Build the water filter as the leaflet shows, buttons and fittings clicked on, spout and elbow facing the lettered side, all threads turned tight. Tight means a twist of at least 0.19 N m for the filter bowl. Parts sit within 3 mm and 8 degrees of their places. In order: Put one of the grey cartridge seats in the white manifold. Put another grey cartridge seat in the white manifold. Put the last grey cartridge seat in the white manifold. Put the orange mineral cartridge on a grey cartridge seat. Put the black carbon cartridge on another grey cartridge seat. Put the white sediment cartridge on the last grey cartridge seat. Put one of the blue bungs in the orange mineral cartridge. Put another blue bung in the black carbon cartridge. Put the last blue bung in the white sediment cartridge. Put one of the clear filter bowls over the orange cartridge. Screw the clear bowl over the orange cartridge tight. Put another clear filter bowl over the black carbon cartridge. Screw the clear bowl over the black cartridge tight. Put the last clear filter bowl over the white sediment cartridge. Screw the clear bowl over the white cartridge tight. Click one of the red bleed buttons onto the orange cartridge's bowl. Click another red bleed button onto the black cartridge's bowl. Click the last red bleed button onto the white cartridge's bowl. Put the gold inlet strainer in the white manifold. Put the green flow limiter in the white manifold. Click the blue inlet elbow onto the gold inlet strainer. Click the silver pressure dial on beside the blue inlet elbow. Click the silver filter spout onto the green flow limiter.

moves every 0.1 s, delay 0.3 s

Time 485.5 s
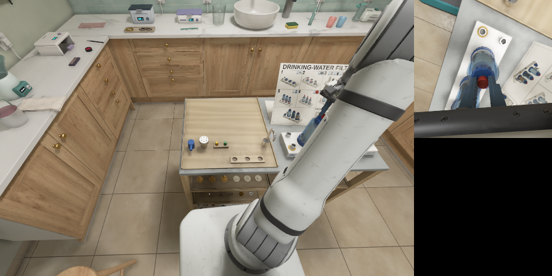C552 R614623373500600500450500587018e561522309

R500507500
R500507500
R500507500
hold
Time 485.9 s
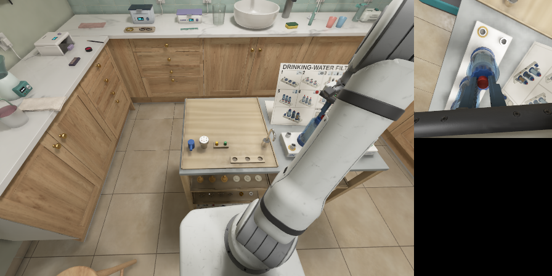C552 R614624373500600500450500587018e561522309

hold
R500502500
R500498500
hold
R500497500
hold
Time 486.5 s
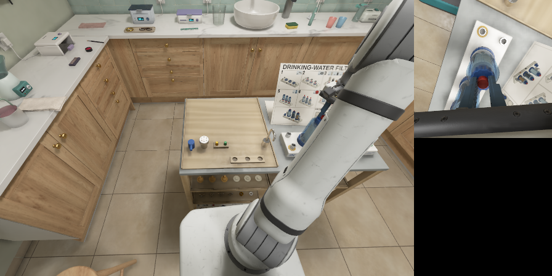C552 R614624373500600501450500587018e562522309

hold
R500499500
R500500500500500500510
hold
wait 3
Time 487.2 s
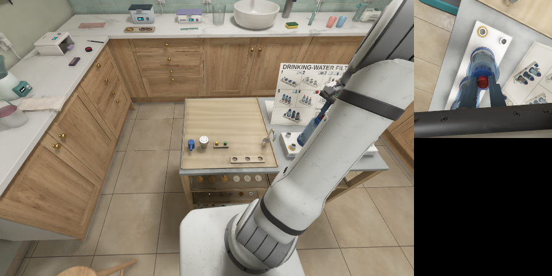C552 R614624373500600500450500587018e561522309

hold
R500490499
R497480499500499500500
R484478500500494500497
R468485500500490500500
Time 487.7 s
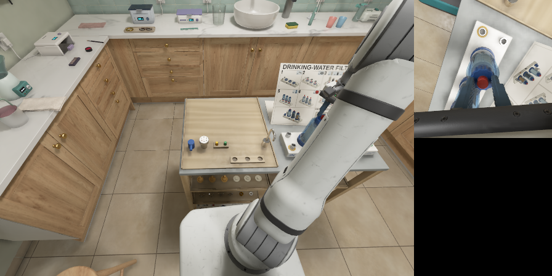C552 R614624373500600500450500587028e561522309

R454495500500487500500
R448502500500486500500
R449510500500484500500
R453515500500483500500
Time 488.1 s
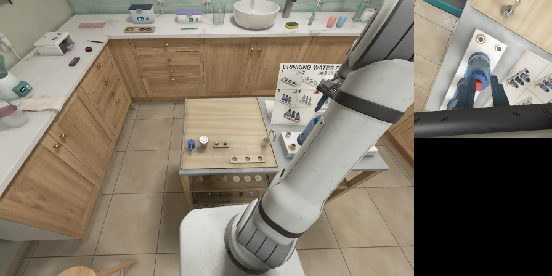C552 R606617373500600500442500582025e557519305

R453519500500482501500
R450521500500482501500
R447523500500483501500
R446523499500483500500
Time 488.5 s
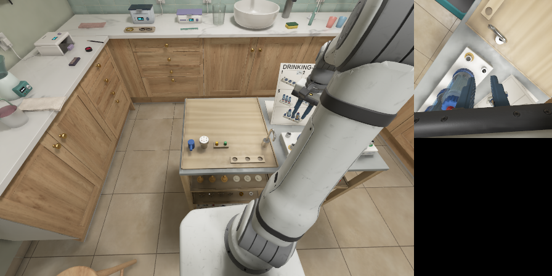C552 R585621373501600500425500566025e548516302

R447523500500483500500
R447522500500482501500
R447523500500483501500
R447523500500483501500
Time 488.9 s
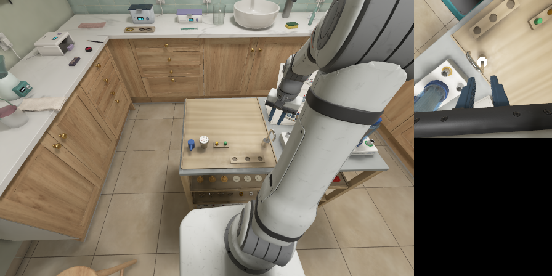C552 R564630373501600500411501546025e542516302

R447523500500483500500
R447522500500482500500
R447522500500482501500
R448522500500483501500
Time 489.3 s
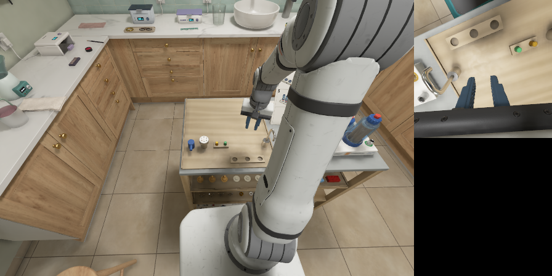C552 R543640373500600500403500523025e536516306

R451521500500484501500
R457520500500485501500
R470518501500490501500
R484517501
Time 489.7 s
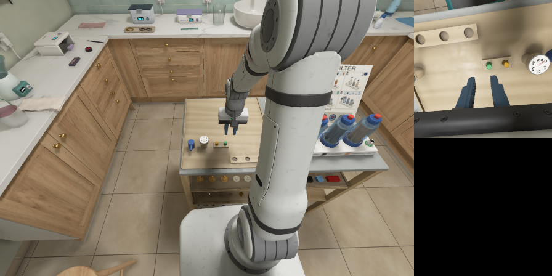C552 R521649373501600500400501499025e528519312

R494510501
R498504500
hold
R500500500500499500500
